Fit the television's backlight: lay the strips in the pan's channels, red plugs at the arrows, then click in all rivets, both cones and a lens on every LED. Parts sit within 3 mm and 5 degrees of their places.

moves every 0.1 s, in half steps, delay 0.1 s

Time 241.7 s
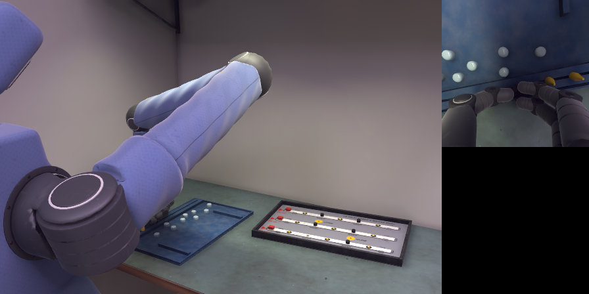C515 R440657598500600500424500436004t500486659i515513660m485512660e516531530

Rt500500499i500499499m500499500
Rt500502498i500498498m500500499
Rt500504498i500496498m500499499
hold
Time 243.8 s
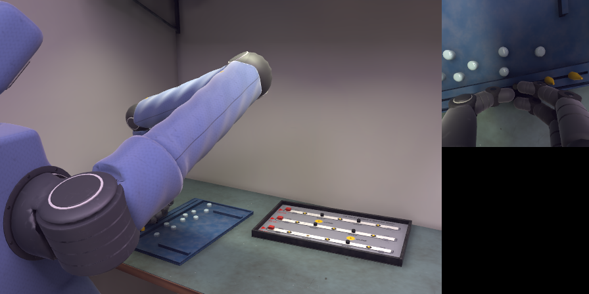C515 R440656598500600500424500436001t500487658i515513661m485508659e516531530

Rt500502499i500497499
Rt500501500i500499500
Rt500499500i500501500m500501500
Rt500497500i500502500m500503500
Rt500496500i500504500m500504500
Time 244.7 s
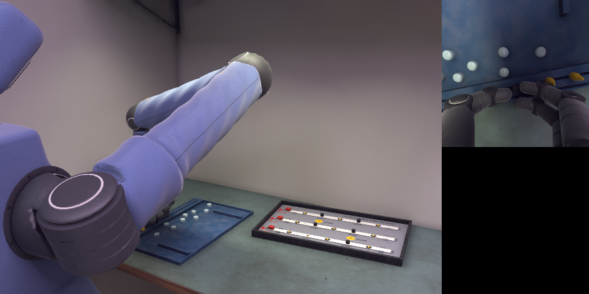C515 R440656598500600500424500436012t500481659i515518661m485515659e516531530

hold
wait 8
R499498498
hold
R499498498
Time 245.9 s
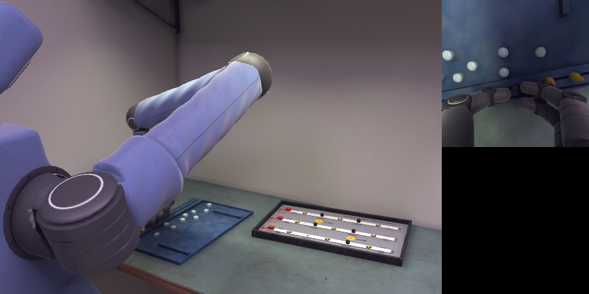C515 R440656598500600500424500436015t500480659i515518661m485518660e516531530

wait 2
R498498499t500506500i500495499m500496500
Ri500494499m500495500
Rt500506500
Rt500504500i500495500m500495500
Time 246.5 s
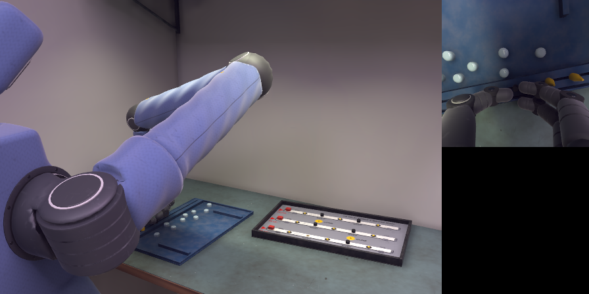C515 R440656598500600500424500436006t500485659i515514660m485514660e516531530

Rt500503500i500495500m500495500
Rt500498500i500500499m500495500
Ri500500499m500495500
Rt500502498i500498498m500500499
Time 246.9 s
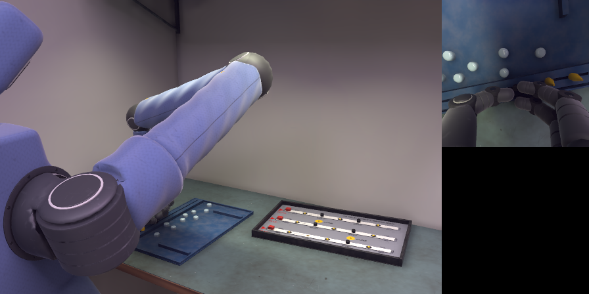C515 R440656598500600500424500436003t500486659i515513660m485509660e516531530

Rt500505498i500496499m500500499
hold
Rt500504498
R498494499
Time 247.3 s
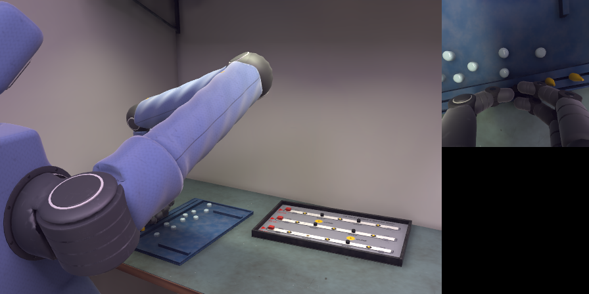C515 R440656598500600500424500436002t500486659i515513660m485508659e516531530

R498492499
R498490499
R497492497
R497494497
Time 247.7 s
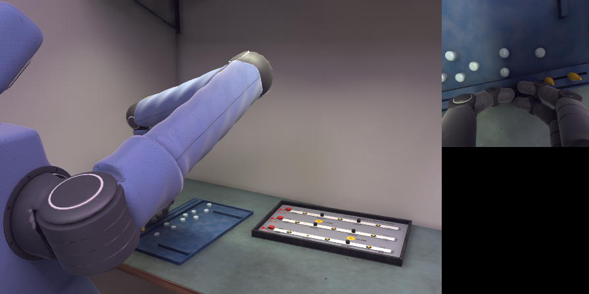C515 R440655598500600500424500436002t500487659i515513661m485508659e517530530

R498496499
hold
hold
hold
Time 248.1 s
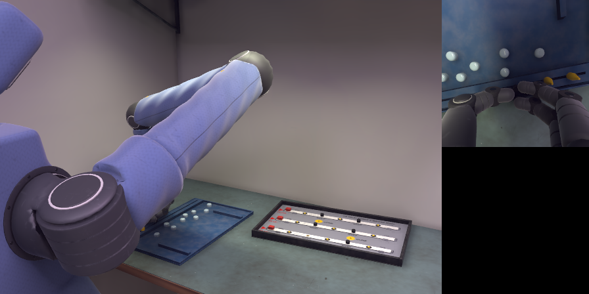C515 R440655598500600500424500436002t500487659i515513661m485508659e517530529

R498494499t500504498i500493496m500499499
R498486499t500505498m500498499e501492496
R501476498i500492496e502484492
R510466494e510482486
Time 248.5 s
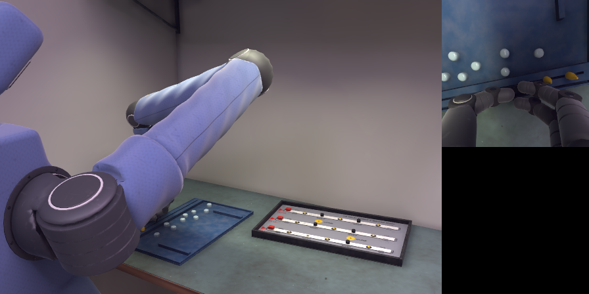C515 R441654598500600500424500436001t500487659i515513661m485508658e516529529

R534462491500502500500e528482474
R561464484500506500500t500506497m500499500e546482461
R583472479500510500500e561488451
R594480476500516500500e567496446
